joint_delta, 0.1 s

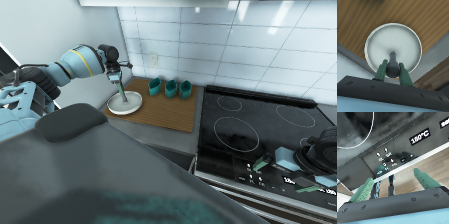R joints 70 45 -60 120 76 -107 67, 380 -207 1015, 0 0 -100, 0 -100 0, 110. L joints 93 75 -81 75 88 -92 134, 434 597 1050, 1 0 -100, -72 -69 0, 30. Torso joints 511. Base. Head 32 45. Camera 90 43 1439, 60 37 -71, 53 -85 0

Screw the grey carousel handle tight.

L499500500500500501495470 B500500500 E500500
